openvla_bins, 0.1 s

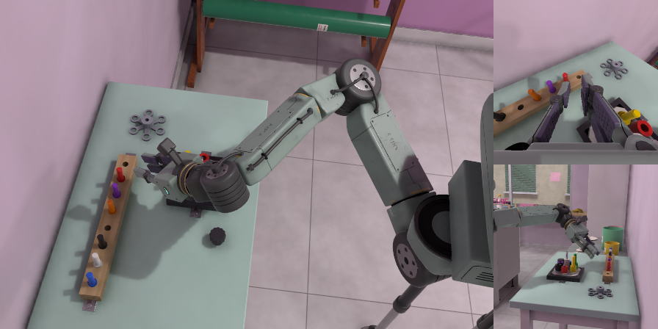R -205 7 1142, -68 -13 72, 62 -62 48, 19. Base. Camera 1054, 7 -57 -82

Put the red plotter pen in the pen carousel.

120 129 132 130 121 119 51 128 128 128
